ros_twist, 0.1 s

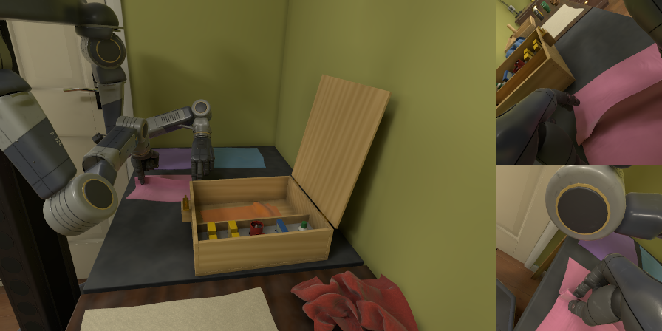R 182 164 28, 0 0 -100, -21 98 0, 0, tips 15 38 125, 16 52 126, 6 45 63, -10 43 56, -22 41 51. L 361 199 28, 0 0 -100, -21 98 0, 96, tips 15 12 123, 24 -106 124, 6 -106 125, -10 -40 66, -21 -39 60. Base. Camera 579 -656 469, -5 91 -40, 100 8 5

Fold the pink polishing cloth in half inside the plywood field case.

right_twist: {linear: {x: 0.000, y: 0.000, z: 0.000}, angular: {x: 0.00, y: 0.00, z: 0.00}}
right_gripper: {position: 0.000}
right_thumb: {thumb_x: 0.000, thumb_y: 0.000, thumb_z: 0.000}
right_index: {index_x: 0.000, index_y: 0.000, index_z: 0.000}
right_middle: {middle_x: 0.000, middle_y: 0.000, middle_z: 0.000}
right_ring: {ring_x: 0.000, ring_y: 0.000, ring_z: 0.000}
right_little: {little_x: 0.000, little_y: 0.000, little_z: 0.000}
left_twist: {linear: {x: -0.004, y: -0.005, z: -0.003}, angular: {x: 0.00, y: 0.00, z: 0.00}}
left_gripper: {position: 0.087}
left_thumb: {thumb_x: 0.000, thumb_y: -0.086, thumb_z: 0.005}
left_index: {index_x: 0.000, index_y: 0.080, index_z: 0.005}
left_middle: {middle_x: 0.000, middle_y: 0.061, middle_z: 0.000}
left_ring: {ring_x: 0.000, ring_y: 0.000, ring_z: 0.000}
left_little: {little_x: 0.000, little_y: 0.000, little_z: 0.000}
cmd_vel: {linear: {x: 0.000, y: 0.000}, angular: {z: 0.00}}
